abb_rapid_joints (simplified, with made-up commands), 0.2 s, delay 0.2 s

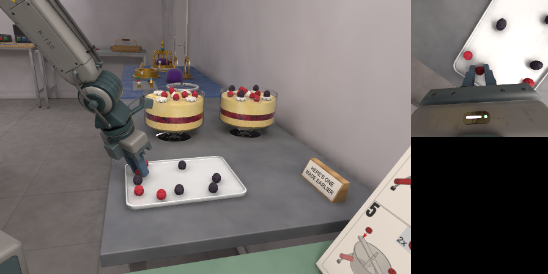R joints 27 12 -4 136 40 14 -59, 433 -184 22, 39 -6 -92, -16 -99 0, 21. Torso joints 467. Base. Camera -53 -604 360, 83 42 -37, 46 -89 4
MoveAbsJ [27.0,11.6,-4.1,135.9,39.8,14.3,-59.1], v10, fine, tool0;
g_MoveTo 20.7;
Set_torso [467.3];
Set_base [0.0,0.0,0.0];

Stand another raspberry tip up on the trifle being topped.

MoveAbsJ [22.3,9.6,-8.3,134.1,33.2,17.4,-51.5], v100, fine, tool0;
g_MoveTo 18.4;
